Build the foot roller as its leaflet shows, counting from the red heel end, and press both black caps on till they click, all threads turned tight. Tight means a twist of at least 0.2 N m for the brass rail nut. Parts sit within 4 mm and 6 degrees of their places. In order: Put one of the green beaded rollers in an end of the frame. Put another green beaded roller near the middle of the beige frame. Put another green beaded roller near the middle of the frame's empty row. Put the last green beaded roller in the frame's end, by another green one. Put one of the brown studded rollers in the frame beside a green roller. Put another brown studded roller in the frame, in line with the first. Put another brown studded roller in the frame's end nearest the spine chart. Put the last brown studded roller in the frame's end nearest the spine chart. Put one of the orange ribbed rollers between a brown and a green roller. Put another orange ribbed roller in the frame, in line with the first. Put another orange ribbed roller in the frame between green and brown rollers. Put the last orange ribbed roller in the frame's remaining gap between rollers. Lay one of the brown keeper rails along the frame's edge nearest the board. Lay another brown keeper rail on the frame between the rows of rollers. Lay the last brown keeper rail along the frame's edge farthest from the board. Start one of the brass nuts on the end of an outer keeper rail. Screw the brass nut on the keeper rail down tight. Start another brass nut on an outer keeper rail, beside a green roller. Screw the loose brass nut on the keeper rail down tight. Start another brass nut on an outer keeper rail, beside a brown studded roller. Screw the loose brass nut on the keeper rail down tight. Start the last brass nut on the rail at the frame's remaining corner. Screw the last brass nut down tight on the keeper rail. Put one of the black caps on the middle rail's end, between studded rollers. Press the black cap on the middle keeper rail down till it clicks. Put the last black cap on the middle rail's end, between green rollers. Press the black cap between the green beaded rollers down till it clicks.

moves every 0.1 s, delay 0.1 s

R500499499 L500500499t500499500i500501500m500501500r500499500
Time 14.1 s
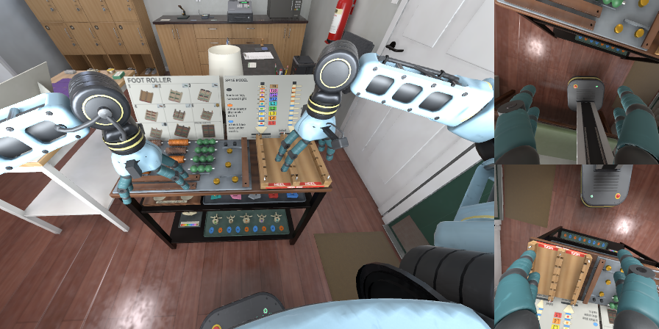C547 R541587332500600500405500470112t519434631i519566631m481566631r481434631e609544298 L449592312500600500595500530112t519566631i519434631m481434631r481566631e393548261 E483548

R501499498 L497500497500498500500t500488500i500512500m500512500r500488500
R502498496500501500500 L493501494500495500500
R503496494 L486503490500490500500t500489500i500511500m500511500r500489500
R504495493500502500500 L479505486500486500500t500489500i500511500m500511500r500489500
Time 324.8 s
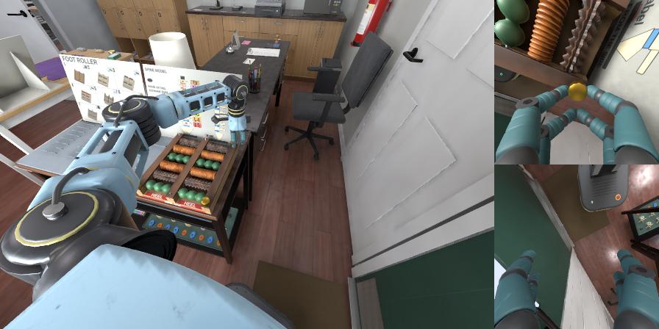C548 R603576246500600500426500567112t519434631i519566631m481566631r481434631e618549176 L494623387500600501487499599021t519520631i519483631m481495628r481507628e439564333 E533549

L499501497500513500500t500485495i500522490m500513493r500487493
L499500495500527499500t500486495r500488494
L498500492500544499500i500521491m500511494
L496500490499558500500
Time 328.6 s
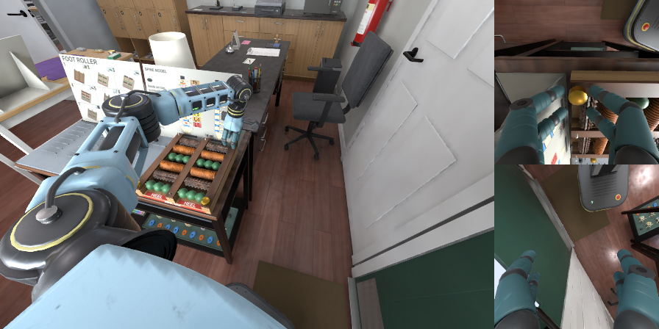C548 R603575246500600500426500567112t519434631i519566631m481566631r481434631e618549176 L487623387486599501492500400033t519525631i519475631m481477631r481523631e439561333 E533549

L492501489503429486500
L496500488504428491500
L502499489502428495500
L507499491501428498500
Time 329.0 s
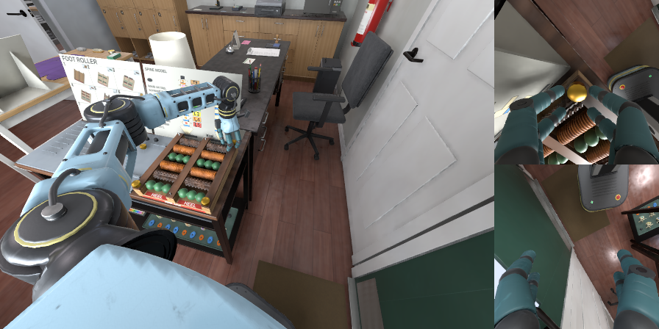C548 R603575246500600500426500567112t519434631i519566631m481566631r481434631e619549176 L486623384500600500569500427033t519525631i519475631m481476631r481524631e431562331 E533549

L509499493500428499500e502499501
L510499495500428500500e505499502
L511499497500428500500e509499504
L511499500497428499500
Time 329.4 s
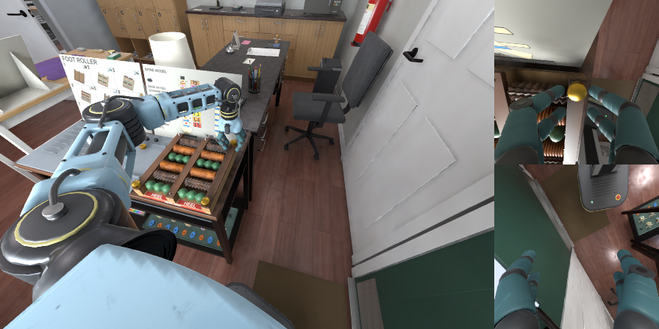C548 R603576246500600500426500567112t519434631i519566631m481566631r481434631e619549176 L490623382501600499599499514033t519525631i519475631m481476631r481524631e432562331 E533549

L509498504493428497500
L505498507491428495500
L500497510491428492500
L496497509493428490500
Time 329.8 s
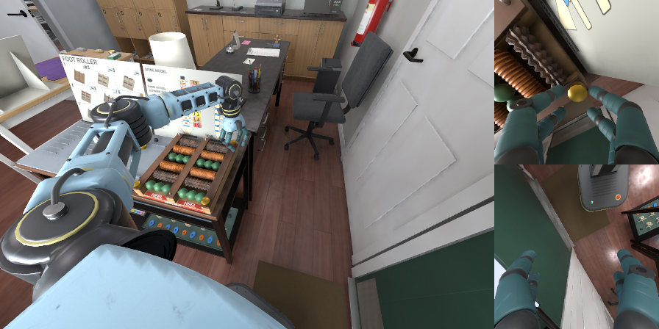C548 R603576246500600500426500567112t519434631i519566631m481566631r481434631e618549176 L492623384511599494555499583033t519525631i519475631m481476631r481524631e434563332 E533549

L493497508496428489500
L493498505498428489500
L495498502500428489500
L498498501501428492500
